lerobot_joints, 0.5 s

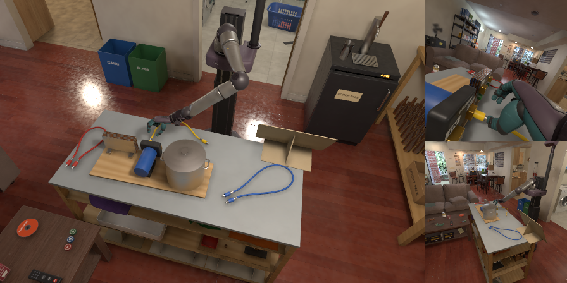R joints -25 103 -51 87 99 -15 26, 554 -296 120, 38 -40 -84, 2 -90 44, 35, tips 15 22 124, 24 71 126, 6 72 125, -10 41 65, -22 40 58. Torso joints 919. Base. Camera 1575 272 1325, -65 -14 -75, -25 97 4
{"j1.pos": -24.6, "j2.pos": 102.6, "j3.pos": -51.0, "j4.pos": 86.7, "j5.pos": 98.7, "j6.pos": -14.9, "j7.pos": 25.6, "grip.pos": 36, "thumb_x.pos": 15.2, "thumb_y.pos": 22.0, "thumb_z.pos": 124.1, "index_x.pos": 23.7, "index_y.pos": 71.4, "index_z.pos": 125.5, "middle_x.pos": 6.4, "middle_y.pos": 71.6, "middle_z.pos": 125.1, "ring_x.pos": -9.9, "ring_y.pos": 40.7, "ring_z.pos": 64.7, "little_x.pos": -21.7, "little_y.pos": 39.9, "little_z.pos": 58.2, "t1.pos": 919.5, "forward.pos": 0.0, "left.pos": 0.0, "turn_left.pos": 0.0}

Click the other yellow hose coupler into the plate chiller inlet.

{"j1.pos": -25.3, "j2.pos": 101.8, "j3.pos": -51.6, "j4.pos": 88.1, "j5.pos": 97.8, "j6.pos": -14.0, "j7.pos": 26.4, "grip.pos": 36, "thumb_x.pos": 15.1, "thumb_y.pos": 21.9, "thumb_z.pos": 124.4, "index_x.pos": 23.7, "index_y.pos": 71.3, "index_z.pos": 125.5, "middle_x.pos": 6.5, "middle_y.pos": 71.8, "middle_z.pos": 125.4, "ring_x.pos": -9.9, "ring_y.pos": 40.7, "ring_z.pos": 65.9, "little_x.pos": -20.9, "little_y.pos": 38.9, "little_z.pos": 59.8, "t1.pos": 919.5, "forward.pos": 0.1, "left.pos": 0.0, "turn_left.pos": 0.0}
